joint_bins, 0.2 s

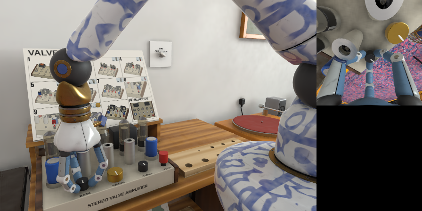R joints -58 39 -1 99 0 41 -134, 340 410 873, 1 1 -100, -98 -21 -1, 22, tips 0 -18 145, 18 10 146, -15 10 146. Torso joints 547. Base. Camera -84 456 1151, 84 -48 -25, -49 -87 1

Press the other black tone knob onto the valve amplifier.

128 128 128 128 128 128 128 43 128 127 127 129 129 128 127 129 128 128 128 128 128
